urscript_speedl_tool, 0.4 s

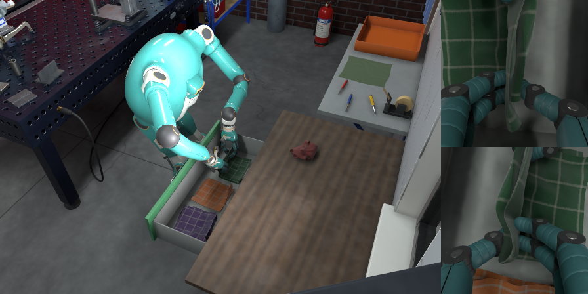R -57 1457 1323, 28 87 41, 95 -19 -26, 0, tips 0 -8 144, 12 7 145, -12 6 144. L -12 1453 1424, 1 96 -29, -86 15 48, 1, tips 0 8 143, 12 -10 145, -12 -9 145. Base. Camera 2078, -3 70 71, 100 4 0

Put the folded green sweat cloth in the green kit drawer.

speedl(in_tool([-0.002, -0.010, 0.006, 0.04, 0.01, 0.02]), a=5) # right
rq_move(255) # right
set_thumb([0.000, 0.000, 0.000]) # right
set_index([0.000, 0.000, 0.000]) # right
set_middle([0.000, 0.000, 0.000]) # right
speedl(in_tool([-0.002, 0.008, 0.010, -0.04, 0.00, -0.01]), a=5) # left
rq_move(255) # left
set_thumb([0.000, 0.000, 0.000]) # left
set_index([0.000, 0.000, 0.000]) # left
set_middle([0.000, 0.000, 0.000]) # left
set_base([0.000, 0.000, 0.000])
